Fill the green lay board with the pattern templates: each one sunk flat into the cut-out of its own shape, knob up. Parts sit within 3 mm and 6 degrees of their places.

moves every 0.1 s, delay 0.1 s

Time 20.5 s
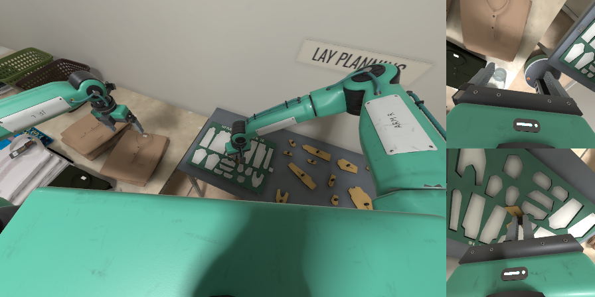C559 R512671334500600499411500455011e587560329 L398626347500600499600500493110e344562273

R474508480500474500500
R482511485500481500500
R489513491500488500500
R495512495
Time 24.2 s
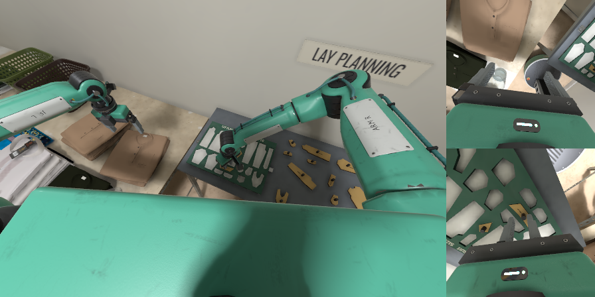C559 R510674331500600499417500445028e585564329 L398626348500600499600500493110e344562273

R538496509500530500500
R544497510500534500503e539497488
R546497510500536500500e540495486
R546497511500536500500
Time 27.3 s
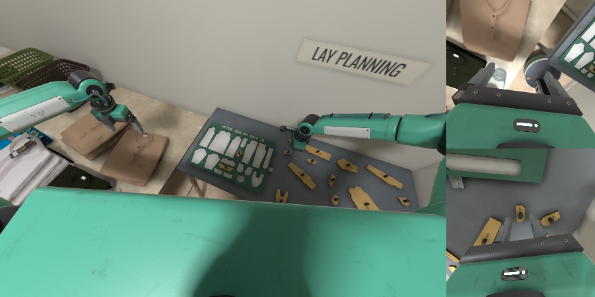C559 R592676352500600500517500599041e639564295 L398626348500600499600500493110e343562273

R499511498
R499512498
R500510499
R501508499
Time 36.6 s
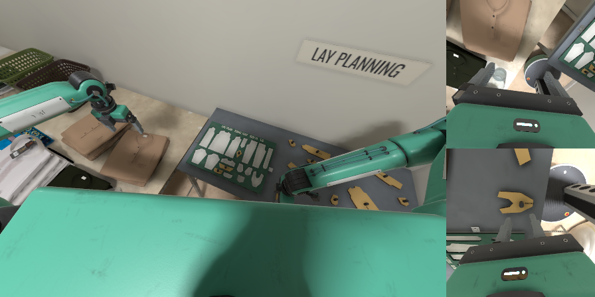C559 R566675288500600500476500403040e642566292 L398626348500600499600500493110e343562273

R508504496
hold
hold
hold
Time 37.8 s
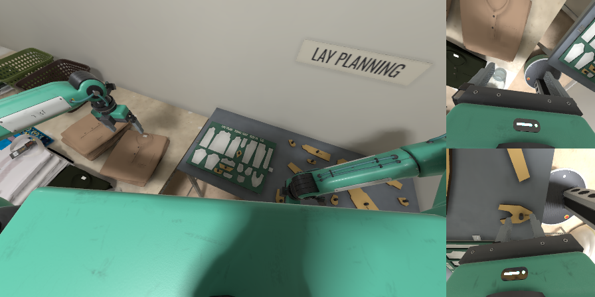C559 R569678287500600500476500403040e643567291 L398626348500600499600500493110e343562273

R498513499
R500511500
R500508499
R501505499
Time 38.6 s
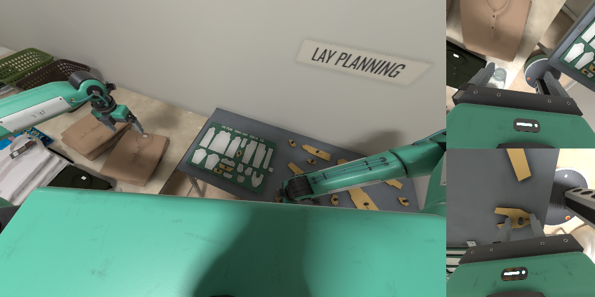C559 R568683287500600500476500403040e641571292 L398626348500600499600500493110e343562273

hold
hold
hold
hold
R500489499
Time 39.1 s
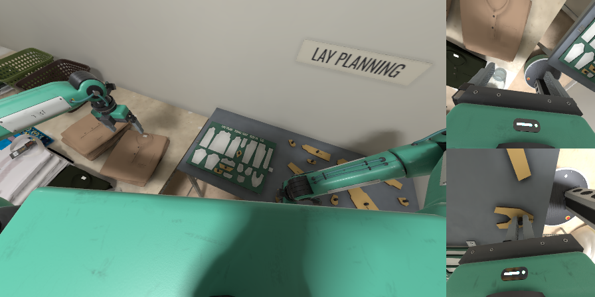C559 R568683287500600500476500403011e641571292 L398626348500600499600500493110e343562273

R500478499
R496476503
R489479508
R480483517500499500500
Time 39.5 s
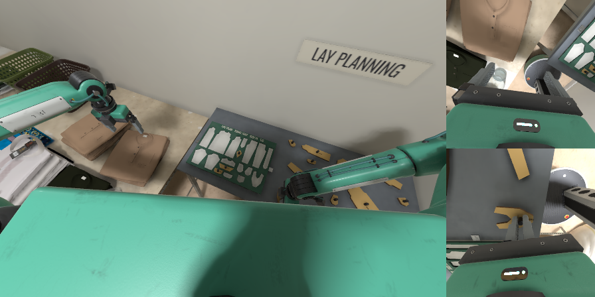C559 R567675288500600500476500403011e641566293 L398626348500600499600500493110e343562273

R473488524
R467494529
R463498532
R465503530
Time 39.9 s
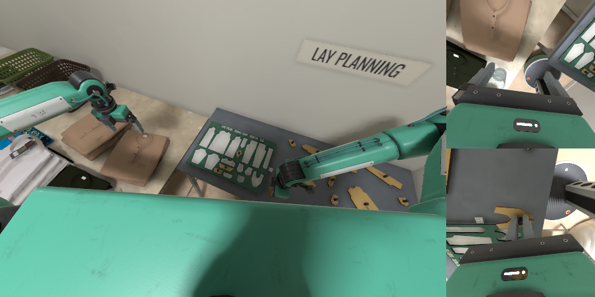C559 R555671299501600500477500403011e629564306 L398626348500600499600500493110e343562273

R470508526
R479512518501499501500
R487513511
R495513504
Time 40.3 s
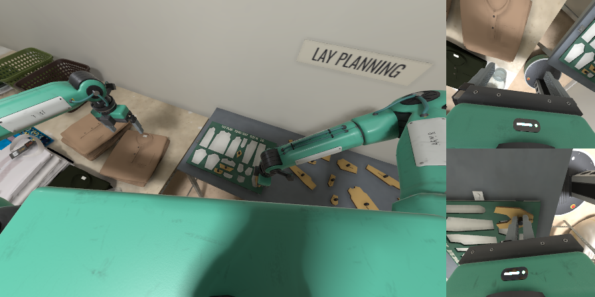C559 R543676309501600500477500403011e618568314 L398626348500600499600500493110e344561273

R499510500
R501505499
R501501499
hold
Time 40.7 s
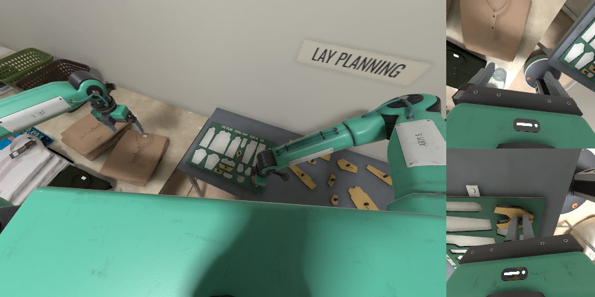C559 R542679310500600500477500403011e617570314 L398626348500600499600500493110e343561273

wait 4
R501501499499500500500
R501503499
R501504499
R500504499
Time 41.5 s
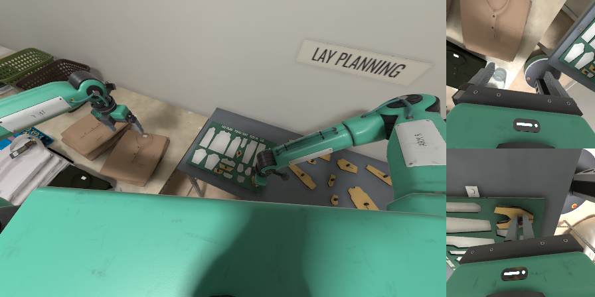C559 R542680310500600499477499403011e617571314 L398626348500600499600500493110e343562273

R500504499
R501504499
hold
hold
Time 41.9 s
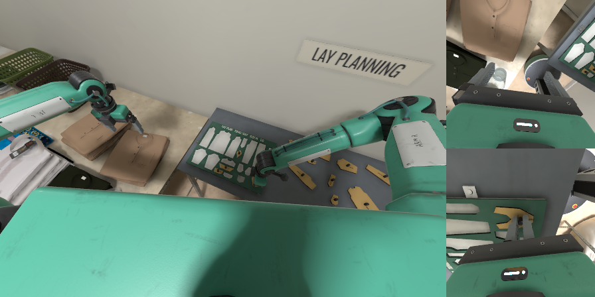C559 R542682310500600499477499403011e616572314 L398626348500600499600500493110e343562273

hold
R501500499500500500517
hold
hold
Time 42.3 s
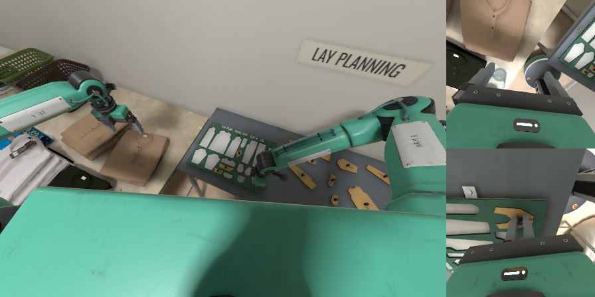C559 R542682310500600499477499403028e616572314 L398626348500600499600500493110e343562273

hold
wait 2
R501491499
R501483499500501500500
R503481502500504500500
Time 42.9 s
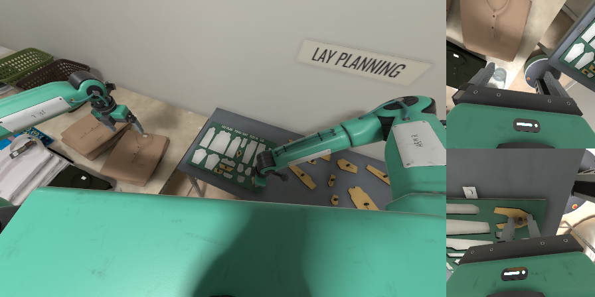C559 R542679310500600499477499403028e617570314 L398626348500600499600500493110e343562273

R507484505500509500500
R512489509500516500500
R516493514500523500503
R520496518500529500500
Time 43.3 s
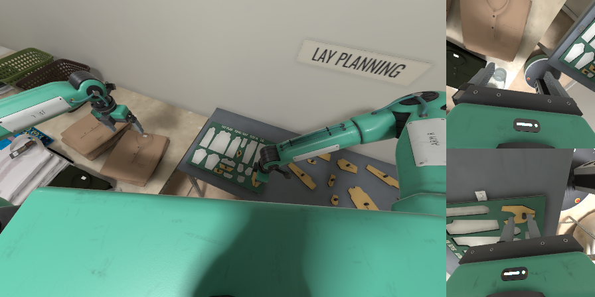C559 R546674314500600499460499408028e623567311 L398626348500600499600500493110e344562273

R523497520500532501500
R524498522500534501500
R524498521500534500500
R524498521501534500500
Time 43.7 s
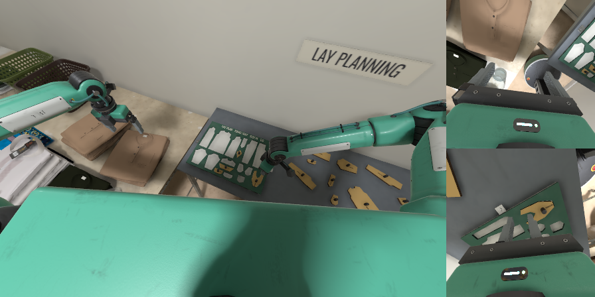C559 R556673324500600499418499443031e631567304 L398626348500600499600500493110e343562273

R524498522501534500500
R524498522500534500500
R523498521500534500503
R523499522501535500500
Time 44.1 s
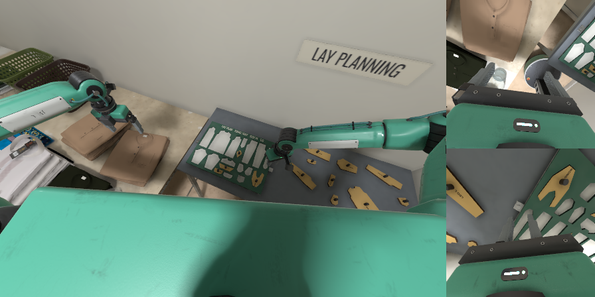C559 R566672334499600499400499492034e636568298 L398626348500600499600500493110e343561273

R524499522501534500500e505500494
R524499521500534500500
R523499521500534500500
R523500521500534500500
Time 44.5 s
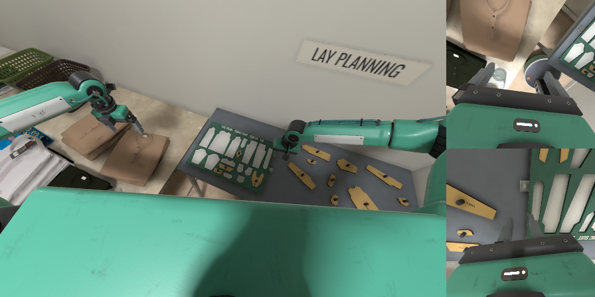C559 R575672342499600500407499537034e639569295 L398626348500600499600500493110e343562273

R523500522500534500503
R524500521500534500500e499502501
R523500521500533500500e499501501
R523500521501533500500e498503502
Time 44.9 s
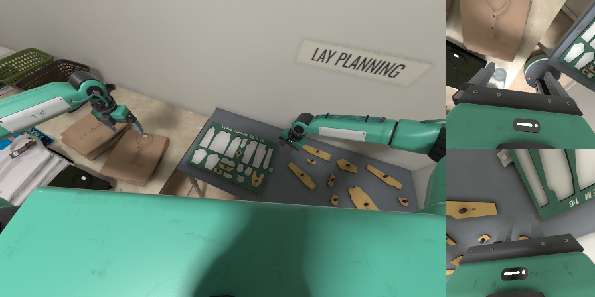C559 R586673353499600500442500582037e639569294 L398626348500600499600500493110e343562273

R523501521500534500500e496504504
R523502522500535500500
R523502521500534500503
R521504519500530499500
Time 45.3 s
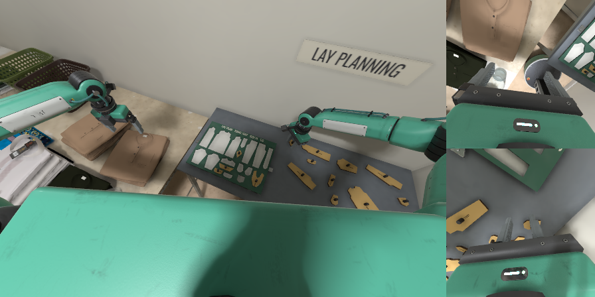C559 R595674362499600500485500599037e638571295 L398626348500600499600500493110e343561273

R517505516500525500500
R512506510501518500500
R508506506501511500500
R504504502500505500500
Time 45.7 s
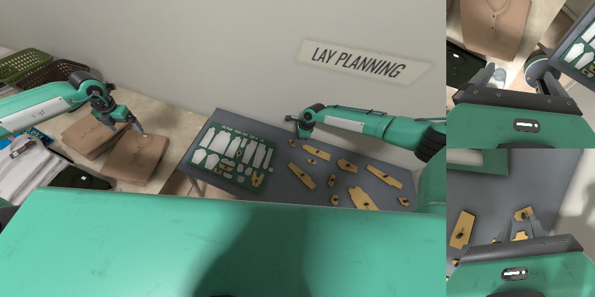C559 R602677368500600500520500598040e636574296 L398626347500600499600500493110e343561273

hold
hold
R500499499
R500500499
R500505499
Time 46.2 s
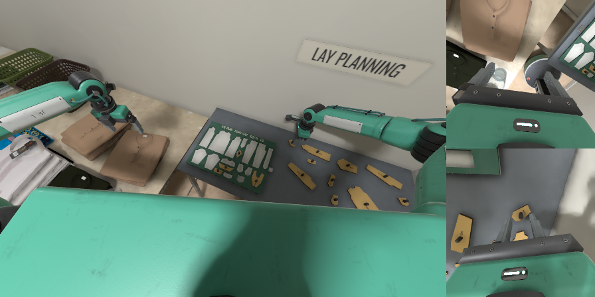C559 R602677369500600500521500598040e636575296 L398626347500600499600500493110e343561273

R501510499
R501511499e494504505
R501510499
R500508499
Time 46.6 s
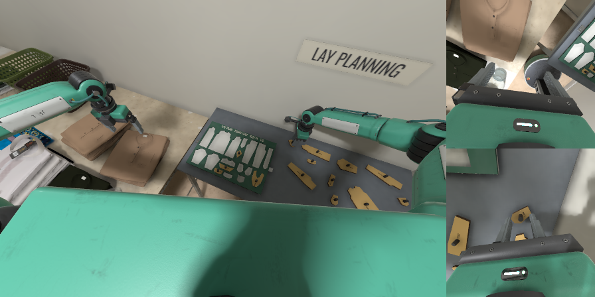C559 R603682369500600500521500598040e634576297 L398626347500600499600500493110e343561273

R500505499
R500502499
hold
hold
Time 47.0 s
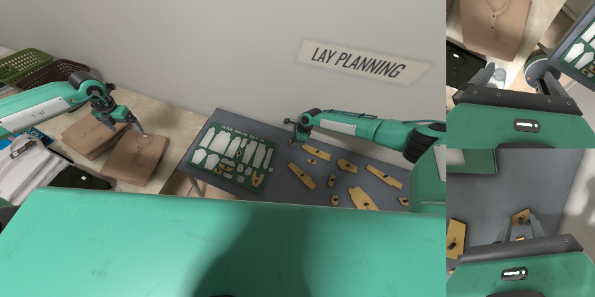C559 R602684369500600500521500598040e634577298 L398626347500600499600500493110e343561273

R501499499500500500460
hold
hold
R500499499
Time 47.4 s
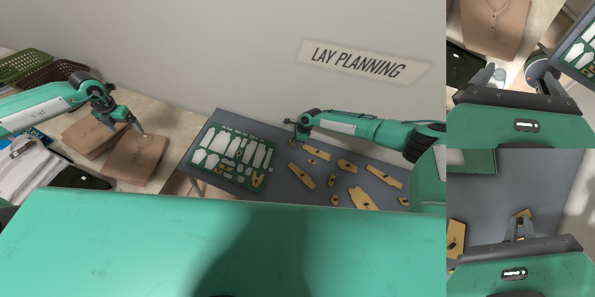C559 R603684369500600500521500598011e634577298 L398626347500600499600500493110e343561273

hold
hold
R500488499
R499477498
R495474496501501500500
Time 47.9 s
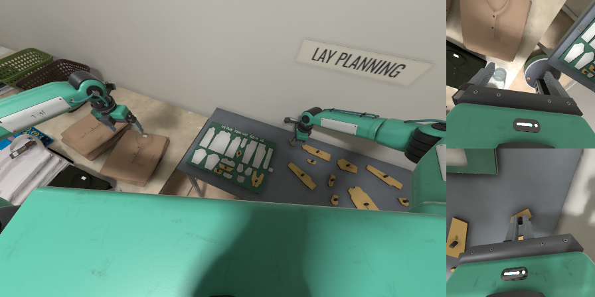C559 R602679369500600500521500598010e635575296 L398626347500600499600500493110e343561273

R488478493500503500500
R479483488500504500500
R470488484500506500500e499494503
R463493480500507500500e496496506
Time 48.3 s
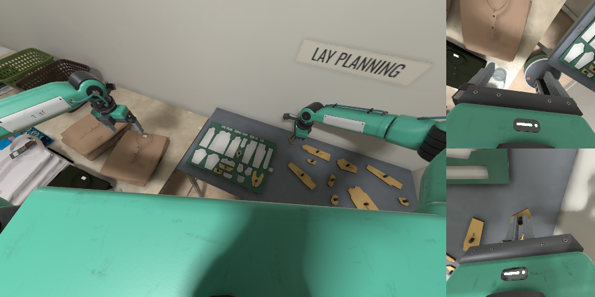C559 R594672364500600500527500596010e637571296 L398626348500600499600500493110e343562273

R458495478500508500500e494500507
R455497476500508500500e492503508
R454498476499509501500e489504511
R455499475499509501500e487506512
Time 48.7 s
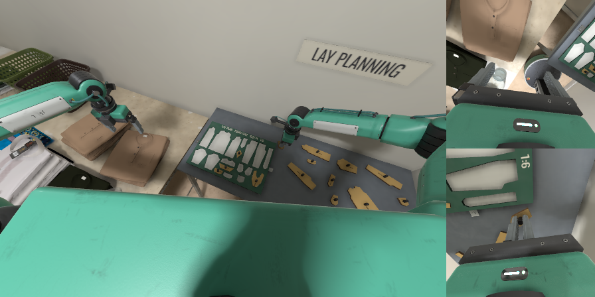C559 R572670354500600500540500591010e635571299 L398626348500600499600500493110e343561273

R456499476500508500500e485508513
R455499476500508500500e483509514
R455500476500509501500e481509515
R455500476500509501500
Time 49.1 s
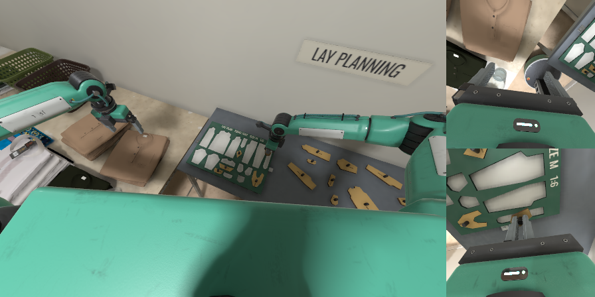C559 R555670345500600500550500586010e628575304 L398626348500600499600500493110e343562273

R456501476500509500500
R456502476500508500500
R456503476500508501500
R461505479500508501500e473515513
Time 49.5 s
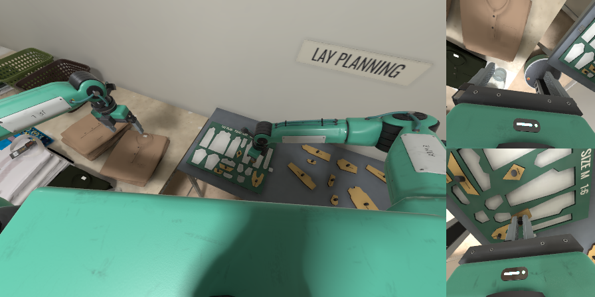C559 R533672334500600501562500578010e618581311 L398626348500600499600500493110e343562273

R467509482500506501500e475514511
R477512487500504500500
R486514491500503500500
R494512495
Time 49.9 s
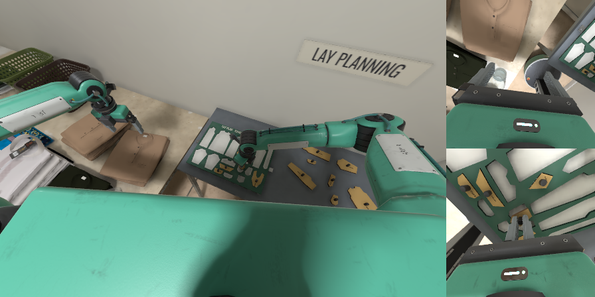C559 R524677329500600500567500575010e609587314 L398626348500600499600500493110e344562273

R499509498
R502505499
hold
hold
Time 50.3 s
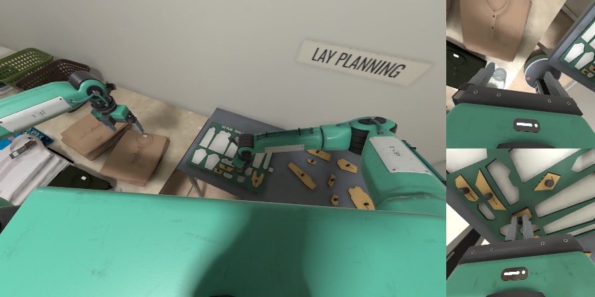C559 R524679329500600500567500575010e608589314 L398626348500600499600500493110e344562273

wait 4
R501501499
R501503499
R501504499
R501504499
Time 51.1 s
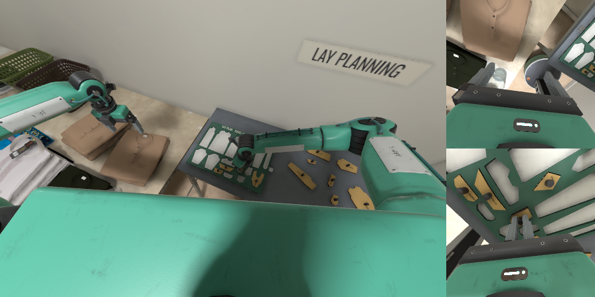C559 R524680329500600500567500575010e608589313 L398626348500600499600500493110e344562273

R501504499
R500504499
hold
hold
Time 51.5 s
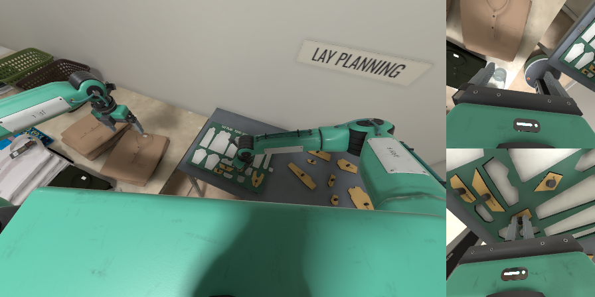C559 R524682329500600500567500575010e608590313 L398626348500600499600500493110e344562273

R501500499
hold
R501500499500500500518
hold
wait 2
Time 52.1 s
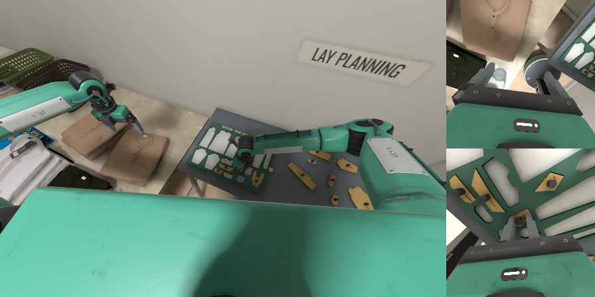C559 R524682329500600500567500575028e608591313 L398626348500600499600500493110e344562273

hold
hold
R501490498
R502482498500501500500
R508481499500505500500
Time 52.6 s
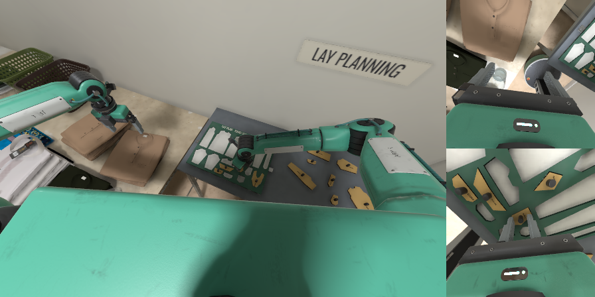C559 R524678329500600500568500574028e609589313 L398626348500600499600500493110e344562273

R515484498500509500500
R525489496500516500500e523492489
R535493494500523500503e530494482
R545496493500528500500e537496474
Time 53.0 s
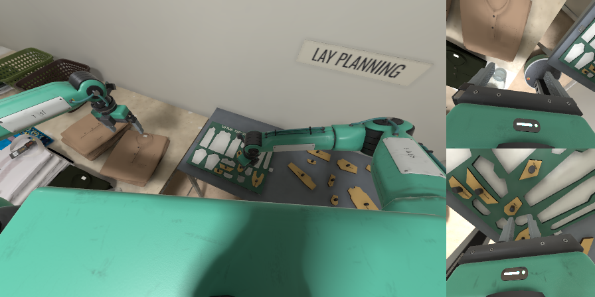C559 R534674328500600500582500557031e619586308 L398626348500600499600500493110e344562273

R550497492500532500500e541496468
R552498492500534500500e540495465
R553498493500534500503e538493463
R553499492500534500500e535492462
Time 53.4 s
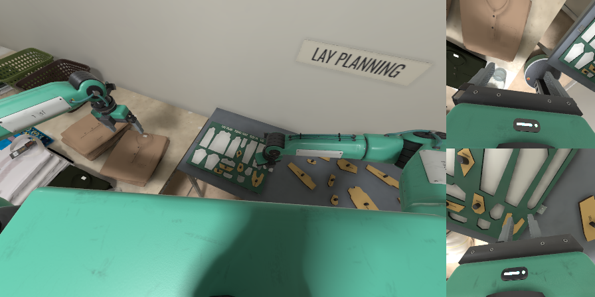C559 R559672324500600500600500504034e636583293 L398626348500600499600500493110e343561273

R552499493500534500500e532491461
R552500493500534500500e528490462
R552502492500534500503e525490462
R552503492500534500500e522489463
